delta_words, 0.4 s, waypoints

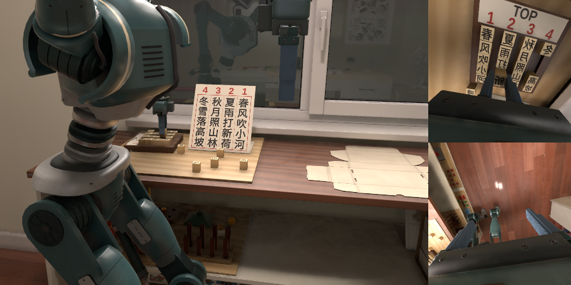R 108 86 591, 0 100 0, -17 0 -99, 110. L -199 399 1512, 0 100 0, 13 0 99, 23. Base. Camera 478, 0 28 96, 100 0 0

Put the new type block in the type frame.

R right 0 L down 19 close 23 B501500500
